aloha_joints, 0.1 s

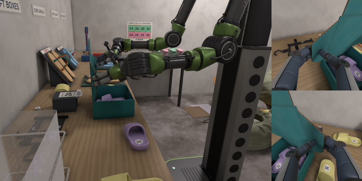R joints 13 13 76 71 -84 18, 679 -164 206, 80 43 -43, 48 -88 0, 4, tips 0 -10 144, 12 8 146, -12 16 146. L joints 13 12 78 71 -83 19, 674 166 206, 81 -41 -43, -45 -89 0, 5, tips 0 13 144, 12 -4 146, -12 -13 147. Torso joints 782. Base. Camera 649 943 428, -17 -93 -33, -98 17 2
[0.221, 0.202, 1.359, 1.237, -1.441, 0.325, 0.04, 0.000, 0.013, 0.144, 0.012, -0.004, 0.146, -0.012, -0.013, 0.147, 0.221, 0.228, 1.322, 1.238, -1.463, 0.307, 0.03, 0.000, -0.010, 0.144, 0.012, 0.008, 0.146, -0.012, 0.016, 0.146, 0.782, 0.000, 0.000, 0.000]

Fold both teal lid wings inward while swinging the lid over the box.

[0.123, 0.033, 1.564, 1.192, -1.132, 0.484, 0.00, 0.000, 0.009, 0.142, 0.012, 0.001, 0.144, -0.012, -0.005, 0.144, 0.128, 0.055, 1.536, 1.200, -1.160, 0.465, 0.00, 0.000, -0.004, 0.142, 0.012, 0.001, 0.143, -0.012, 0.010, 0.144, 0.782, 0.000, 0.000, 0.000]
